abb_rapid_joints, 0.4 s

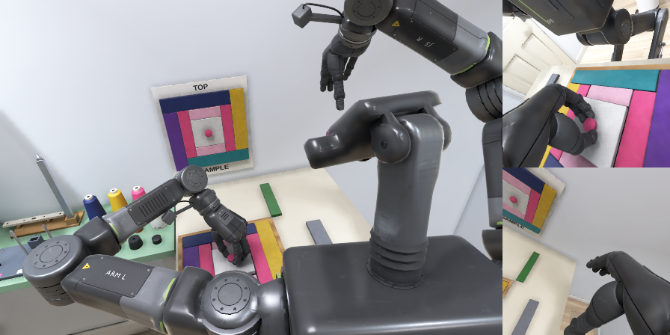R joints 145 12 -70 79 -88 112 -112, 437 -5 413, 0 0 -100, 100 0 0, 96, tips 15 -12 123, 21 106 124, 4 106 125, -13 107 122, -28 104 102. L joints 104 75 -88 120 130 -85 -78, 330 252 43, -2 -2 -100, 54 84 -3, 17, tips 15 -30 124, 24 -61 125, 7 -62 125, -10 -42 56, -22 -41 51. Torso joints 152. Base. Camera -177 178 640, 84 1 -55, -3 -100 -7
T_ROB_R: MoveAbsJ [145.2,12.3,-70.1,79.3,-87.9,112.1,-111.6], vmax, fine, tool0;
T_ROB_R: g_MoveTo 96.0;
T_ROB_R: Set_thumb [14.9,-12.0,123.1];
T_ROB_R: Set_index [21.1,105.6,124.2];
T_ROB_R: Set_middle [3.9,106.3,125.3];
T_ROB_R: Set_ring [-12.6,106.7,121.6];
T_ROB_R: Set_little [-28.2,104.4,102.2];
T_ROB_L: MoveAbsJ [103.6,74.8,-88.2,119.9,129.6,-84.7,-78.1], vmax, fine, tool0;
T_ROB_L: g_MoveTo 16.6;
T_ROB_L: Set_thumb [15.1,-29.9,123.9];
T_ROB_L: Set_index [24.0,-61.1,125.3];
T_ROB_L: Set_middle [6.7,-61.9,124.7];
T_ROB_L: Set_ring [-10.3,-42.2,56.2];
T_ROB_L: Set_little [-21.8,-41.5,50.7];
Set_torso [152.2];
Set_base [0.0,0.0,0.0];

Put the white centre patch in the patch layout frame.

T_ROB_L: MoveAbsJ [103.0,74.6,-88.6,121.3,126.9,-83.4,-77.2], vmax, fine, tool0;
T_ROB_L: g_MoveTo 1.8;
T_ROB_L: Set_thumb [15.9,-39.6,121.1];
T_ROB_L: Set_index [22.8,-56.0,123.8];
T_ROB_L: Set_middle [6.5,-57.6,122.9];
T_ROB_L: Set_ring [-10.1,-42.0,56.4];
T_ROB_L: Set_little [-21.4,-41.5,50.7];
Set_base [0.1,0.0,0.0];
